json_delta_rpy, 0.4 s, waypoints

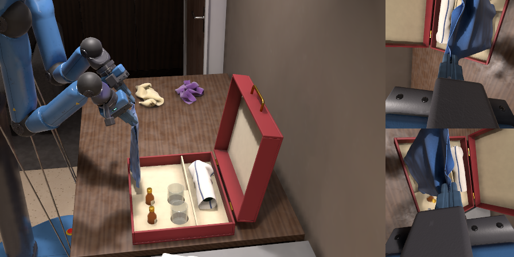R 416 -254 326, 54 31 -78, 82 1 57, 3. L 412 -132 336, 55 -28 -78, -82 -1 -58, 2. Base. Camera 420 -1666 1172, 12 84 -53, 99 -13 1

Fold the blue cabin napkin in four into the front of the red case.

{"right": {"position": {"x": -0.1, "y": -0.8, "z": -4.8}, "rotation": {"roll": -0.1, "pitch": -0.1, "yaw": -0.1}, "grip": 0.06}, "left": {"position": {"x": 0.8, "y": 4.1, "z": -1.6}, "rotation": {"roll": 0.3, "pitch": 0.0, "yaw": 0.2}, "grip": 0.00}, "base": {"forward": 0.0, "left": -0.2, "turn_left": 0.0}}
